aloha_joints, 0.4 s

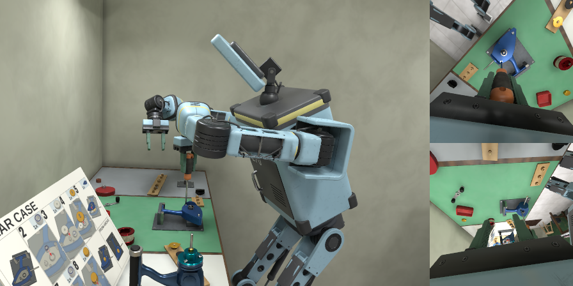R joints 106 69 -69 105 -63 81 127, 470 -288 230, 2 56 -83, -100 2 -1, 48. L joints 119 4 -84 102 -85 96 -149, 380 -58 200, 0 1 -100, 92 39 0, 32. Torso joints 420. Base. Camera 660 1098 540, -30 -93 -19, -95 30 7
[2.077, 0.073, -1.462, 1.773, -1.480, 1.677, -2.605, 0.29, 1.844, 1.207, -1.209, 1.835, -1.104, 1.417, 2.215, 0.44, 0.420, 0.000, 0.000, 0.000]

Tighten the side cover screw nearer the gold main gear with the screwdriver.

[2.087, 0.072, -1.466, 1.764, -1.463, 1.670, -2.121, 0.00, 1.844, 1.207, -1.209, 1.834, -1.104, 1.417, 2.214, 0.44, 0.420, 0.000, 0.000, 0.000]
